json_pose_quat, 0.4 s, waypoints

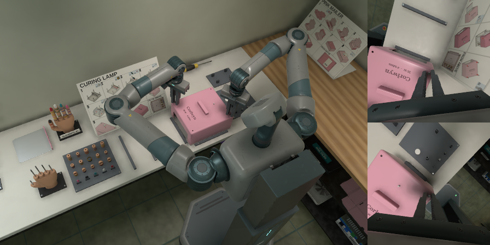R 381 -129 128, 0 0 -100, -84 -54 0, 15. L 572 85 126, 0 0 -100, 87 50 0, 15. Base. Camera -354 589 1464, 49 -30 -82, -47 -88 4
{"right": {"position": [0.381, -0.129, 0.128], "rotation": [0.001, -0.878, 0.478, 0.002], "gripper": 0.015}, "left": {"position": [0.572, 0.085, 0.126], "rotation": [0.002, 0.501, 0.866, -0.002], "gripper": 0.015}, "base": [0.000, 0.000, 0.000]}

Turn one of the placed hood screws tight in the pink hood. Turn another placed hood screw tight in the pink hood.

{"right": {"position": [0.381, -0.129, 0.127], "rotation": [0.002, -0.968, 0.249, 0.001]}, "left": {"position": [0.572, 0.084, 0.126], "rotation": [0.001, 0.269, 0.963, -0.001]}}
